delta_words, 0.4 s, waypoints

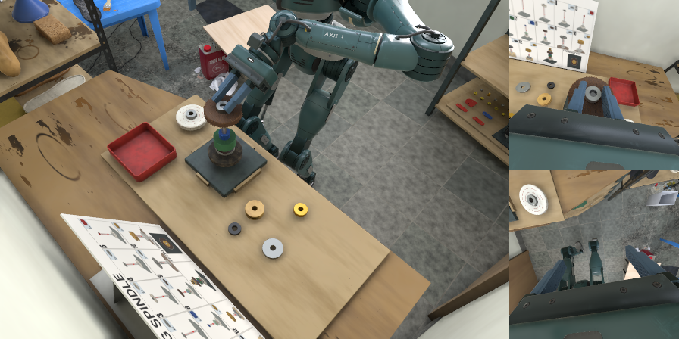R -197 596 977, 0 100 0, -75 0 66, 110. L -52 612 595, -63 50 -59, -68 0 73, 29. Base. Camera 857, 2 83 56, 100 -3 0

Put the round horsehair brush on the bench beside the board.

R up 1 L right 20 up 50 near 30 tipaway 0 close 8 B500500500
